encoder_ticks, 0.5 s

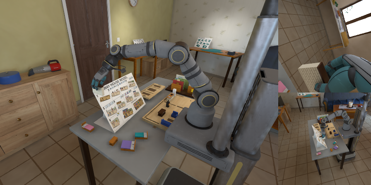R joints -30 31 -15 71 46 55 -99, 560 271 307, 38 1 -92, -3 100 0, 9, tips 13 29 104, 20 51 105, 5 50 105. Torso joints 576. Base. Camera -20 712 637, 50 -73 -46, -82 -58 2
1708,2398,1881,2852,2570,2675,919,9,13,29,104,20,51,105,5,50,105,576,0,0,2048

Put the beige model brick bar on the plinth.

1503,2259,1615,3088,2279,2411,1521,0,14,43,99,19,45,103,5,43,102,576,0,0,2048
